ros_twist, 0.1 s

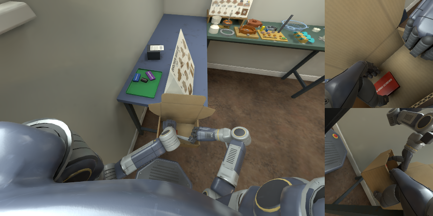R 356 -147 704, 39 23 -89, -29 95 12, 2, tips 18 39 122, 23 57 126, 3 56 127, -14 54 123, -25 57 108. L 346 10 710, 0 5 -100, -100 -4 0, 65, tips 15 -7 124, 21 -87 126, 4 -87 125, -12 -87 122, -27 -87 109. Base. Head 12 57. Camera 100 14 1357, 53 11 -84, 20 -98 0

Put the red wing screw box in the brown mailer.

right_twist: {linear: {x: 0.000, y: 0.000, z: 0.000}, angular: {x: 0.00, y: 0.00, z: 0.00}}
right_gripper: {position: 0.000}
right_thumb: {thumb_x: 0.000, thumb_y: 0.000, thumb_z: 0.000}
right_index: {index_x: 0.000, index_y: 0.000, index_z: 0.000}
right_middle: {middle_x: 0.000, middle_y: 0.000, middle_z: 0.000}
right_ring: {ring_x: 0.000, ring_y: 0.000, ring_z: 0.000}
right_little: {little_x: 0.000, little_y: 0.000, little_z: 0.000}
left_twist: {linear: {x: -0.019, y: -0.002, z: 0.140}, angular: {x: 0.00, y: 0.00, z: 0.00}}
left_gripper: {position: 0.066}
left_thumb: {thumb_x: 0.000, thumb_y: 0.000, thumb_z: 0.000}
left_index: {index_x: 0.000, index_y: 0.000, index_z: 0.000}
left_middle: {middle_x: 0.000, middle_y: 0.000, middle_z: 0.000}
left_ring: {ring_x: 0.000, ring_y: 0.000, ring_z: 0.000}
left_little: {little_x: 0.000, little_y: 0.000, little_z: 0.000}
cmd_vel: {linear: {x: 0.000, y: 0.000}, angular: {z: 0.00}}
head: {pan: 0.00, tilt: 0.00}
